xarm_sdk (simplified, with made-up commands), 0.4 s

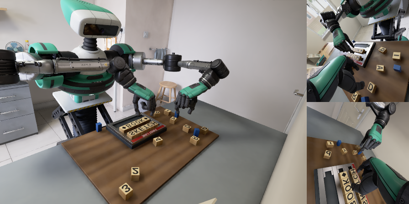R 474 28 97, 8 4 -100, 72 69 9, 23, tips 15 21 125, 15 74 126, 6 43 74, -10 41 66, -21 39 60. L 572 163 109, 1 -7 -100, 56 82 -5, 23, tips 15 -20 125, 15 -74 126, 6 -43 74, -10 -41 65, -21 -39 59. Base. Camera 910 -423 429, -60 68 -41, 71 69 10
right.set_servo_cartesian([473.5, 27.8, 97.1, 174.8, 1.5, 133.3])
right.set_gripper_position(204)
right.move_thumb(15.1, 20.6, 124.6)
right.move_index(14.8, 73.8, 125.8)
right.move_middle(6.1, 43.3, 74.1)
right.move_ring(-9.8, 40.8, 66.3)
right.move_little(-21.4, 38.8, 59.8)
left.set_servo_cartesian([572.0, 163.0, 108.5, -177.3, 2.7, 145.7])
left.set_gripper_position(206)
left.move_thumb(14.6, -20.0, 124.6)
left.move_index(15.0, -73.5, 125.5)
left.move_middle(6.2, -43.2, 74.1)
left.move_ring(-9.6, -40.8, 64.8)
left.move_little(-21.4, -39.3, 59.4)
base.move(0.0, 0.0, 0.0)

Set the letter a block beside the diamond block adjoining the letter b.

right.set_servo_cartesian([495.7, 138.9, 83.8, 172.7, 10.4, 175.5])
right.set_gripper_position(207)
right.move_thumb(15.7, 20.1, 124.5)
right.move_index(14.6, 74.1, 125.7)
right.move_middle(5.7, 43.2, 73.8)
right.move_ring(-9.9, 40.8, 66.4)
right.move_little(-21.2, 38.8, 60.0)
left.set_servo_cartesian([639.2, 223.7, 70.6, -175.7, 0.3, 176.7])
left.set_gripper_position(211)
left.move_thumb(14.8, -19.9, 124.6)
left.move_index(14.9, -73.6, 125.5)
left.move_middle(6.1, -43.3, 74.4)
left.move_ring(-9.6, -39.8, 65.8)
left.move_little(-21.0, -39.5, 58.8)
base.move(0.2, -0.1, 0.0)
